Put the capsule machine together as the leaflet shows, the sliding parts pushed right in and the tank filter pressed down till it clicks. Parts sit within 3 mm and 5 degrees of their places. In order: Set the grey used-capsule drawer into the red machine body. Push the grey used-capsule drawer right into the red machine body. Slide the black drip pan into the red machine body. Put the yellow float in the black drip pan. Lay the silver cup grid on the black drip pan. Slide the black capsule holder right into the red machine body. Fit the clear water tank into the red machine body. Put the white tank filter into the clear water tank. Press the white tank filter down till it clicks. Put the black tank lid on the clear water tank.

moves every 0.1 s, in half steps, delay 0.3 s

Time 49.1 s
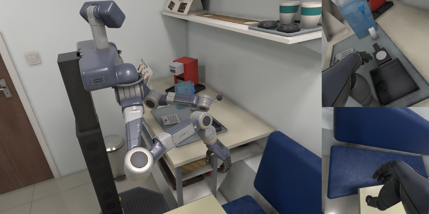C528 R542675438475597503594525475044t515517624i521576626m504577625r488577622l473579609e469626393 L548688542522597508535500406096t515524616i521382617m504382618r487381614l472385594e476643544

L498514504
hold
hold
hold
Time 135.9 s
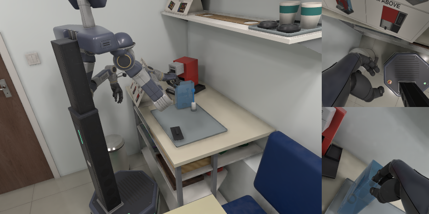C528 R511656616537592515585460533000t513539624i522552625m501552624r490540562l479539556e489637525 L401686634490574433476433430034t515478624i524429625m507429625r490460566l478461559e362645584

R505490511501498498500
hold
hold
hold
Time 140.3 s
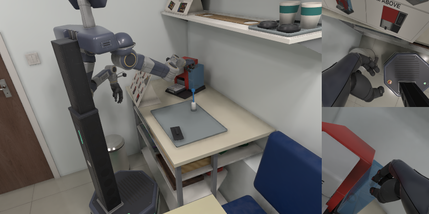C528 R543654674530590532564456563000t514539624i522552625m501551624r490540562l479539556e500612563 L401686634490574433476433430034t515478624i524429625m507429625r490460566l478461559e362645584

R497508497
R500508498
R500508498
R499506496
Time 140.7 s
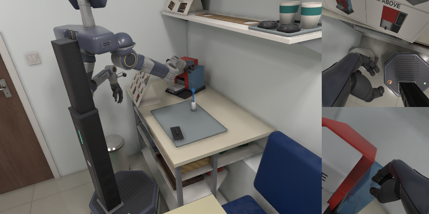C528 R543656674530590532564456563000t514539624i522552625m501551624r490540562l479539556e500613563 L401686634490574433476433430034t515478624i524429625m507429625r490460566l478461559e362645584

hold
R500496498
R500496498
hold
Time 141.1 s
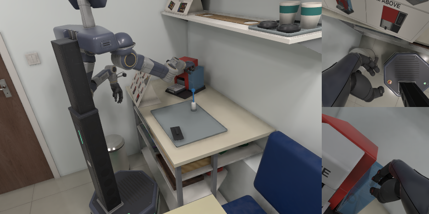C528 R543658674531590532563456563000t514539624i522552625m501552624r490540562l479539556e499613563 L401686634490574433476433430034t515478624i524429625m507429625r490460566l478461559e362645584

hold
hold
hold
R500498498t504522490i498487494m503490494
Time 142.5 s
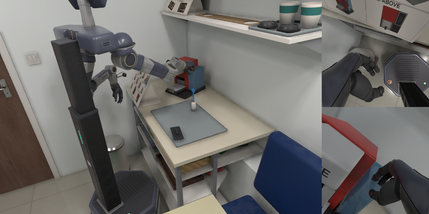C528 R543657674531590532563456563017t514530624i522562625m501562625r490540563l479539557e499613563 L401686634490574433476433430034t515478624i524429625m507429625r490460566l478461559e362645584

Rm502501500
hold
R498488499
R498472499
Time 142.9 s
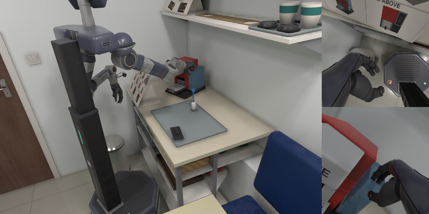C528 R543658674531590532563456563021t515529624i524565625m505565625r490540565l479539559e499613563 L401686634490574433476433430034t515478624i524429625m507429625r490460566l478461559e362645584

R499458496
R499454496
R500458498
R500468498
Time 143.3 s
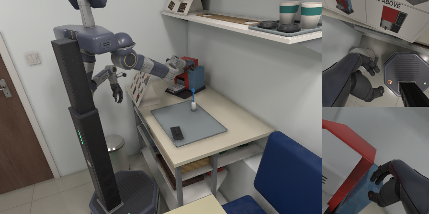C528 R543652674531590532564456563021t515529624i524565625m506565625r490540566l479539559e500612563 L401686634490574433476433430034t515478624i524429625m507429625r490460566l478461559e362645584

R500482498
R498492499
hold
hold
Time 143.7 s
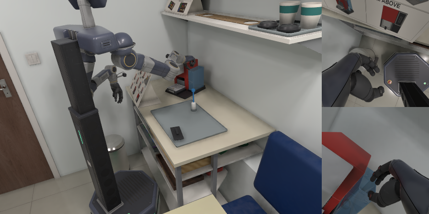C528 R543646674531590532564456563021t515529624i524565625m506565625r490540566l479539559e502610562 L401686634490574433476433430034t515478624i524429625m507429625r490460566l478461559e362645584

R498494476497500503500t500498500i500502500m501502500
R497490453493500506500t500492500i500508500m501508500
R496494429492500508500m500508500e526510445
R495498411488500509500e527512432
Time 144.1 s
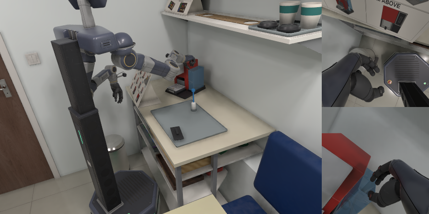C528 R542645673530590531564457564022t515528624i524565625m506565625r490540566l479539559e503611561 L401686634490574433476433430034t515478624i524429625m507429625r490460566l478461559e362645584

R495500402484500512500e522512429
R495502400483498514500e518510430
R495500400483498514500e516508428
R495502400485496514500e512508429
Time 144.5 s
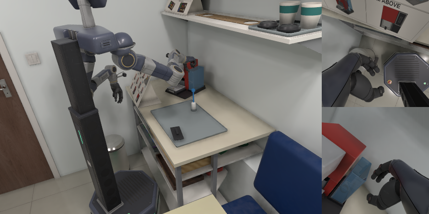C528 R542645657525594524566465566037t515521624i524573625m506573625r490540566l479539559e507613550 L401686634490574433476433430034t515478624i524429625m507429625r490460566l478461559e362645584

R497502400485494514500
R497502400487494513500
R497502400489494513500
R495504402490492511500
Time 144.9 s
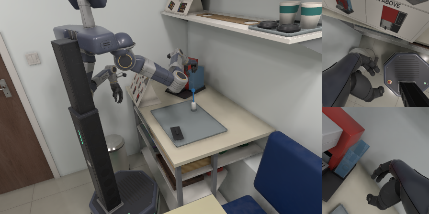C528 R540645633514598513567481572037t515521624i524573625m506573625r490540566l479539559e510616530 L401686634490574433476433430034t515478624i524429625m507429625r490460566l478461559e362645584

R496504413492494508500e488504431
R497504425494496508500
R497506445495496505500
R498510466
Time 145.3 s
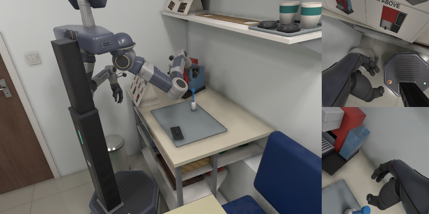C528 R539646614506600507565490575037t515521624i524573625m506573625r490540566l479539559e508619517 L401686634490574433476433430034t515478624i524429625m507429625r490460566l478461559e362645584

R498506482
R499500494498500500500
hold
hold
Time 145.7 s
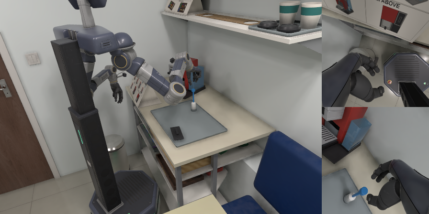C528 R539648603503600505564494577037t515521624i524573625m506573625r490540566l479539559e505620507 L401686634489574433476433430034t515478624i524429625m507429625r490460566l478461559e362645584

R498520500
R499540502
R498546500
R498544500
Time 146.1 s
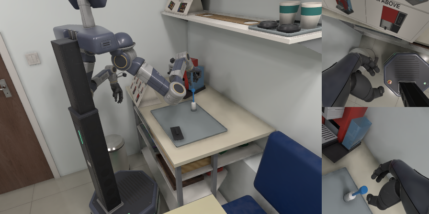C528 R539650603503600504564495577037t515521624i524573625m506573625r490540566l479539559e504621507 L401686634490574433476433430034t515478624i524429625m507429625r490460566l478461559e362645584

R500538500e491510498
R500530500
R500516498
hold
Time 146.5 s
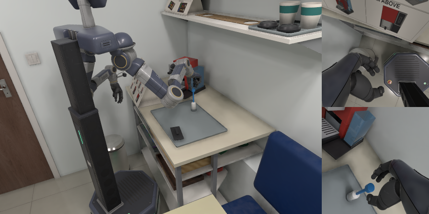C528 R539660604503600504564495577037t515521624i524573625m506573625r490540566l479539559e501625507 L401686634489574433476433430034t515478624i524429625m507429625r490460566l478461559e362645584

hold
hold
hold
hold
R496498501
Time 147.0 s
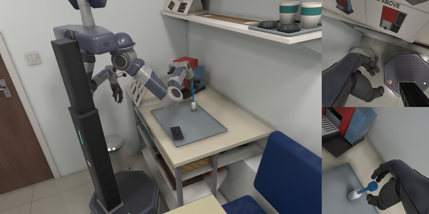C528 R539662603503600504564495577037t515521624i524573625m506573625r490540566l479539559e500625506 L401686634490574433476433430034t515478624i524429625m507429625r490460566l478461559e362645584

hold
R498500500
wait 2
Rt500504500i500495500m500496500
Rt500505500m500495500
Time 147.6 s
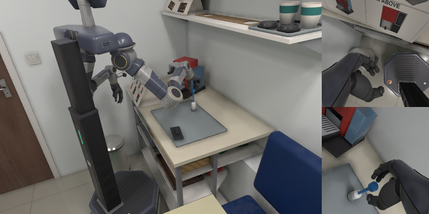C528 R539662604503600504564495577037t515521624i524573625m506573625r490540566l479539559e500625507 L401686634490574433476433430034t515478624i524429625m507429625r490460566l478461559e362645584

Ri500495500m500495500
Rt500504500i500494500m500495500
Rt500503500i500495500m500495500
Rt500503500i500494500m500495500
Rt500503500i500494500m500495500
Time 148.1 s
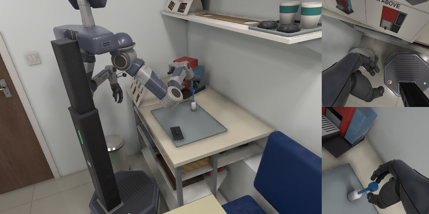C528 R539662604503600504564495577028t515525624i524568626m506568625r490540566l479539559e500625507 L401686634490574433476433430034t515478624i524429625m507429625r490460566l478461559e362645584

Rt500503500i500494500m500495500
Rt500499500i500499500m500495500
Rt501506499i499496499m500497499
Rt502519494i498491496m500493496r500500498l500500498
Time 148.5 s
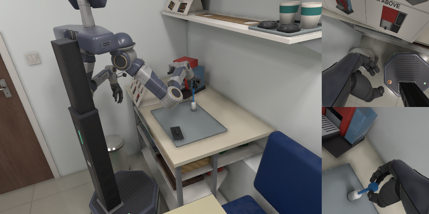C528 R539662604503600504564495577020t515528624i524562626m506563626r490540566l479539559e500625507 L401686634489574433476433430034t515478624i524429625m507429625r490460566l478461559e362645584

Rt503525492i498488496m500491495r500500497
Ri498489496l501500497
Ri498488496m499490496r500500497
Rt502523492r500500497l501501498
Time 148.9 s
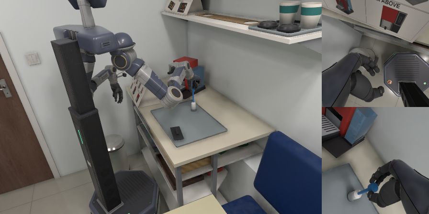C528 R539662604503600504564495577016t515529624i524559625m506560625r490540565l479539558e500625507 L401686634489574433476433430034t515478624i524429625m507429625r490460566l478461559e362645584

Rl500500498
Rm500490495r500500497l500500498
Rt499507500l500500498
Rt500512499
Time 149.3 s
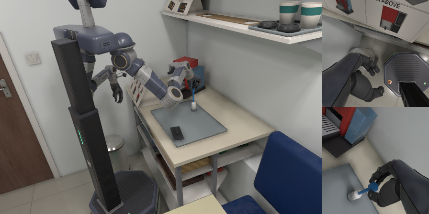C528 R539662604503600504564495577015t515530624i524559626m506560625r490540561l479540555e500625507 L401686634490574433476433430034t515478624i524429625m507429625r490460566l478461559e362645584

Rt500514499
Rt502517498i498492497m500492497
Rt502516498
hold
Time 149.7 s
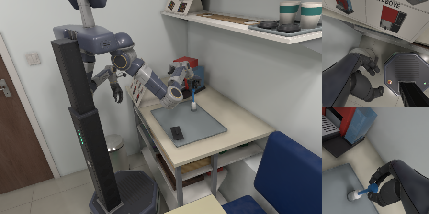C528 R539662604503600504564495577016t513527626i524557625m506559624r491540559l479540553e500625507 L401686634490574433476433430034t515478624i524429625m507429625r490460566l478461559e362645584

Rt503515498m499491495
hold
hold
hold
R498484500
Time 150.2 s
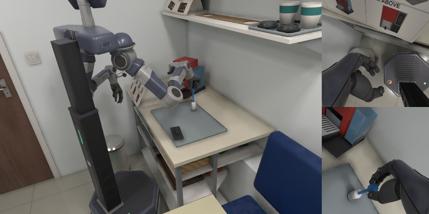C528 R539662604503600504564495577016t513527627i524557625m506559625r491540559l479540553e501625507 L401686634490574433476433430034t515478624i524429625m507429625r490460566l478461559e362645584

R498470500
R500460498
R501458496501502498500
R502456483503508497500
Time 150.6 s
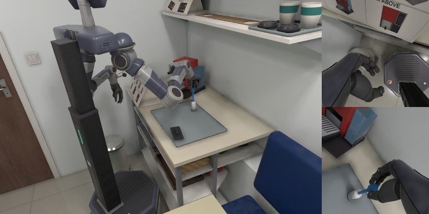C528 R539660604503600503564496577016t513527627i524557625m506559625r491540559l479540553e501625507 L401686634489574433476433430034t515478624i524429625m507429625r490460566l478461559e362645584

R507452468505514495500
R512452454506518492500e493496469
R513454450504518493500
R514458456504516493500
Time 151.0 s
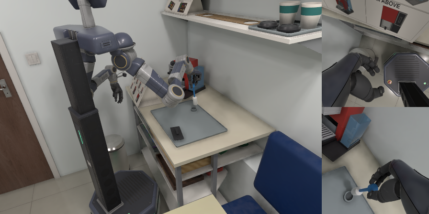C528 R540651601505600505567493574016t514527627i524557625m506558624r491540559l479540553e503623506 L401686634489574433476433430034t515478624i524429625m507429625r490460566l478461559e362645584

R513464466504514493500
R509470477503512495500
R505476486501508498500
R503486493
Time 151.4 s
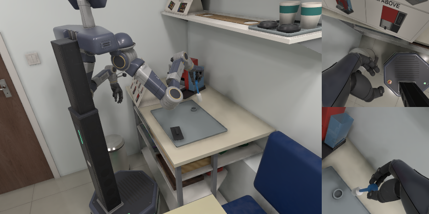C528 R543641592511599508575486565016t514527627i524557625m506558624r491540559l479540553e500622500 L401686634490574433476433430034t515478624i524429625m507429625r490460566l478461559e362645584

hold
hold
hold
B501501505
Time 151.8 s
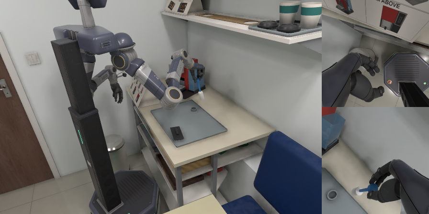C528 R545637589513599509578484561016t514527627i524557625m506558624r491540559l479540553e500622498 L401686634489574433476433430034t515478624i524429625m507429625r490460566l478461559e362645584

B503504519
B505508537
B506510550
B507511553
B507509545
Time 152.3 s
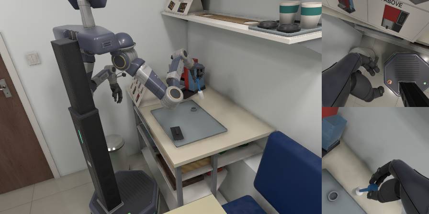C528 R544637595513599510575484564016t514527627i524557625m506558624r491540559l479540553e503622506 L398686635492574433479433429034t515478624i524429625m507429625r490460566l478461559e360645584

B504506530
R500498492 B502503514
B502503515
B505505530
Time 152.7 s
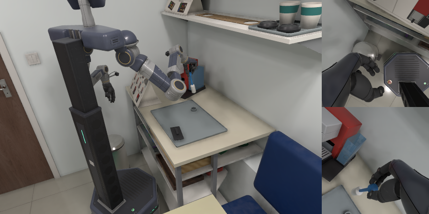C528 R535637621512599511566484573016t514527627i524557625m506558624r491540559l479540553e507622523 L386687640501574432488433427034t515478624i524429625m507429625r490460566l478461559e356645583

B508508546
B509510551
B508509547
B506506535
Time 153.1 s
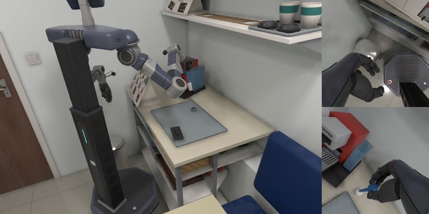C528 R529637633510599512560484578016t514527627i524557625m506558624r491540559l479540553e509622538 L379686640507574433495433426034t515478624i524429625m507429625r490460566l478461559e353645582

B503503517
hold
hold
hold
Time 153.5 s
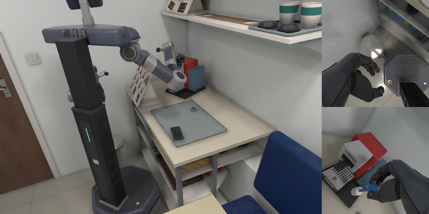C528 R517637656509599513549484586016t514527627i524557625m506558624r491540559l479540553e510622554 L367687643516573434504433426034t515478624i524429625m507429625r490460566l478461559e350645581

hold
hold
hold
hold
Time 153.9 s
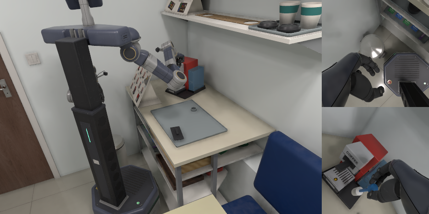C528 R518637654509599513550484585016t514527627i524557625m506558624r491540559l479540553e510622554 L368686642515574434504433426034t515478624i524429625m507429625r490460566l478461559e350645581

hold
hold
E499500
E487497
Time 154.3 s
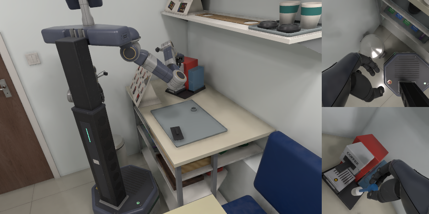C528 R517637655509599513549484585016t514527627i524557625m506558624r491540559l479540553e510622554 L367686642515574434504433426034t515478624i524429625m507429625r490460566l478461559e350645581

E462493
E429487
E398481
E373476
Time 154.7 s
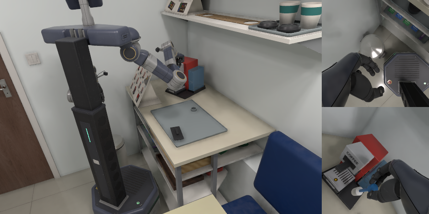C528 R518637655509599513550484585016t514527627i524557625m506558624r491540559l479540553e510622554 L367686642515574434504433426034t515478624i524429625m507429625r490460566l478461559e350645581

E358473
E355473
E363475
E382478
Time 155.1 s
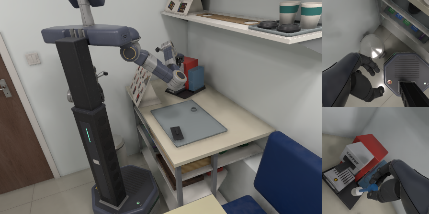C528 R518637655509599513550484585016t514527627i524557625m506558624r491540559l479540553e510622554 L367686642515574434504433426034t515478624i524429625m507429625r490460566l478461559e350645581

E411484
E446490
hold
hold
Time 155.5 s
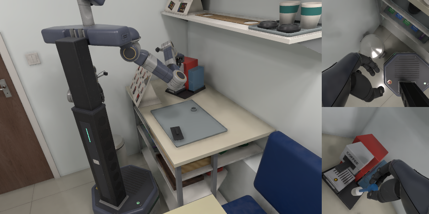C528 R518637655509599513550484585016t514526627i524557625m506558624r491540559l479540553e510622554 L367686642515574434504433426034t515478624i524429625m507429625r490460566l478461559e350645581

hold
hold
hold
hold
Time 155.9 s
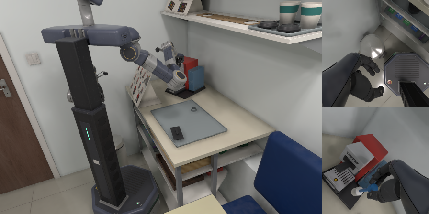C528 R518637655509599513549484585016t514526627i524557625m506558624r491540559l479540553e510622554 L367686642515574434504433426034t515478624i524429625m507429625r490460566l478461559e350645581

R505480496501502498500
R512458495503506499500
R518440501504508498500
R523428509505512496500
R526420515507514495500e530454532
R530418520509514493500
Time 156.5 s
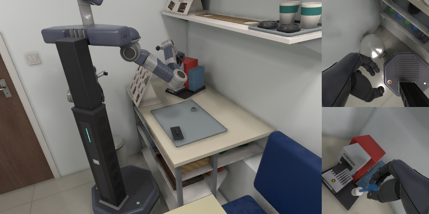C528 R519633654510599514551483584016t514526627i524557625m506558624r491540559l479540553e511620554 L367686642515574434504433426034t515478624i524429625m507429625r490460566l478461559e350645581

R539430528510516492500
R547446539511518493500
R550472545510518494500
R549494547509516493500e501486533
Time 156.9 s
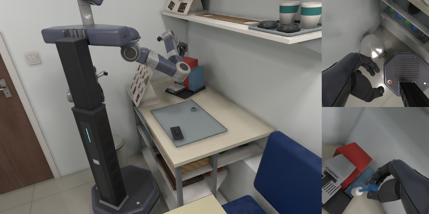C528 R527614659516597518559476577016t514526627i524557625m506558624r491540559l479540553e518609563 L367686642515574434504433426034t515478624i524429625m507429625r490460566l478461559e350645581

R542508543509514493500e499492530
R533516538506512494500e495498527
R522516529504508498500
R513512521504504498500
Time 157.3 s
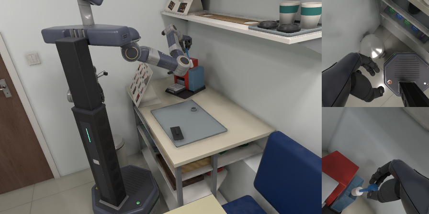C528 R538610669522595522568469567016t514526627i524557625m506558624r491540559l479540553e519606571 L367686642515574434504433426034t515478624i524429625m507429625r490460566l478461559e350645581

R506506510
hold
hold
R499514497
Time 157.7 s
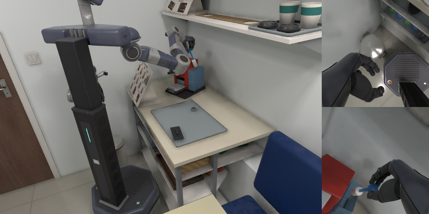C528 R543613675525594523570466562016t514526627i523557625m506558624r491540559l479540553e518606574 L367686642515574434504433426034t515478624i524429625m507429625r490460566l478461559e350645581

R503530499
R505544503498500503500
R506550506494500506500
R510550511492500509500e496502511
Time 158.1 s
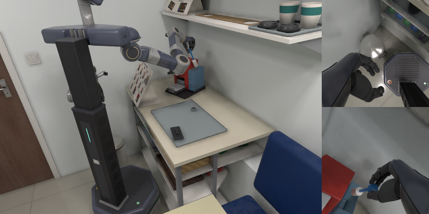C528 R544616675525594523570466562016t514526627i523557625m506558624r491540559l479540553e517608574 L367686642515574434504433426034t515478624i524429625m507429625r490460566l478461559e350645581

R515546514491500511500e501490519
R517536515488500512500e501486526
R516528516487500514500
R518524517486500515500
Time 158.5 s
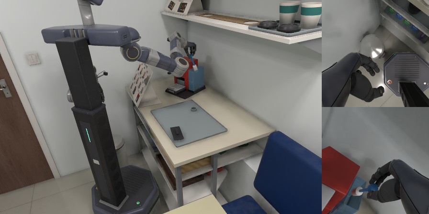C528 R546627677520596519572473564016t514526627i523557625m506558624r491540559l479540553e516609576 L367686642515574434504433426034t515478624i524429625m507429625r490460566l478461559e350645581

R518526517486500515500
R517526515487500514500
R517530515487500514500
R519534516487500514500
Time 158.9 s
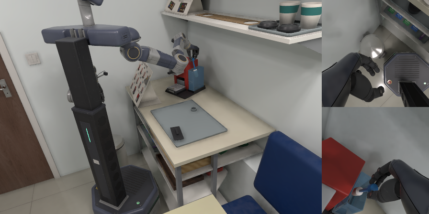C528 R550634681509599509574488566016t514526627i523557625m506558624r491540559l479540553e516605584 L367686642515574434504433426034t515478624i524429625m507429625r490460566l478461559e350645581

R516538516488500512500
R512544512491500511500
R508550507493500508500
R505544503
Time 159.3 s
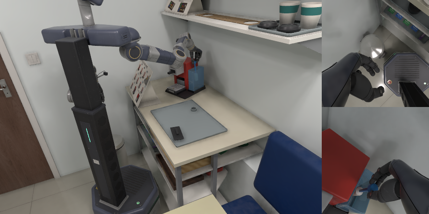C528 R554642684498600498575503566016t514526627i523557625m506558624r491540559l479540553e513600594 L367686642515574434504433426034t515478624i524429625m507429625r490460566l478461559e350645581

R500532500
R499516497
hold
hold
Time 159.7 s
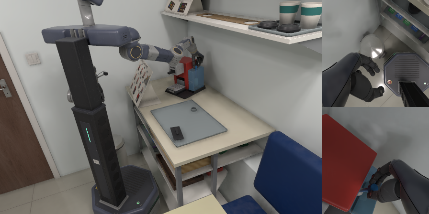C528 R555652686493600494574510566016t514526627i523557625m506558624r491540559l479540553e510601598 L367686642515574434504433426034t515478624i524429625m507429625r490460566l478461559e350645581

hold
R497500498
R497504498
R498506499
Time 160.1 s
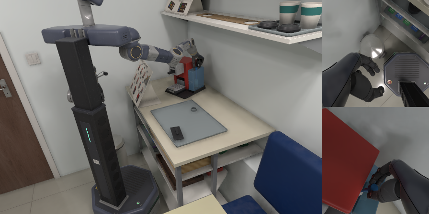C528 R556653686493600494574509566016t514526627i523557625m506558624r491540559l479540553e509601598 L367686642515574434504433426034t515478624i524429625m507429625r490460566l478461559e350645581

R498508499
R497508498
R497508498
R497506498
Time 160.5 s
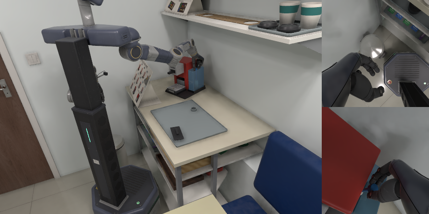C528 R556655686493600494574509566016t514526627i523557625m506558624r491540559l479540553e509602599 L367686642515574434504433426034t515478624i524429625m507429625r490460566l478461559e350645581

R497506498
R498506499
R498508499
R498506496499500502500
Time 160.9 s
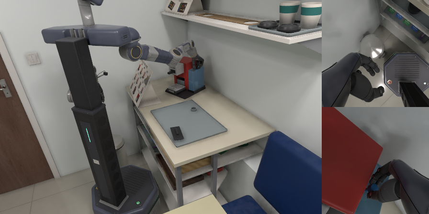C528 R555657686493600494574509566016t514526627i523557625m506558624r491540559l479540553e509603598 L367686642515574434504433426034t515478624i524429625m507429625r490460566l478461559e350645581

hold
R498498499500500500500
hold
hold
